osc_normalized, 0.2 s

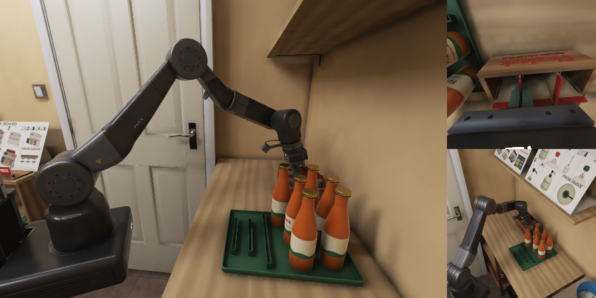R 753 -45 87, 24 -10 -97, 41 91 0, 3. Base. Camera 281 -590 414, 31 90 -29, 94 -33 -1

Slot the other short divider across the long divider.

[0.000, 0.000, 0.000, 0.000, 0.000, 0.000, 0.56, 0.000, 0.000, 0.000]
